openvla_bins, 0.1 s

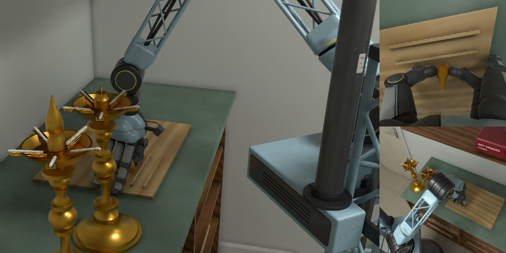R -169 118 1462, -4 90 43, -42 37 -83, 23, tips 0 -25 157, 30 109 169, 0 21 160, -30 112 167. Base. Camera 756, 3 -90 -43

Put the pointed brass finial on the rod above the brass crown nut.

128 127 128 128 128 128 14 128 128 128 128 128 128 128 128 128 128 127 129 128 128 128
